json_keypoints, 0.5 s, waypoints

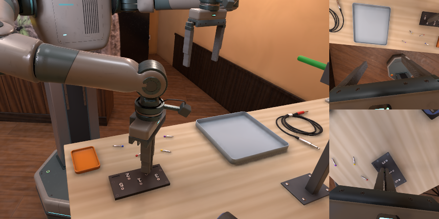R 698 -53 36, 0 0 -100, 56 -83 0, 5. L 538 271 246, 0 0 -100, 0 -100 0, 128. Camera 1105 -337 499, -68 55 -49, 60 80 7
{"right": {"points": [697.9, -53.2, 156.3, 690.9, -43.2, 36.2, 704.8, -63.7, 36.3]}, "left": {"points": [538.1, 271.6, 365.7, 538.0, 197.4, 245.8, 537.6, 345.4, 245.6]}}

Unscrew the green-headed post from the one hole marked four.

{"right": {"points": [697.9, -52.8, 157.7, 696.1, -33.3, 37.6, 699.3, -72.9, 37.7]}, "left": {"points": [538.0, 271.5, 365.6, 538.0, 197.4, 245.7, 537.5, 345.4, 245.5]}}
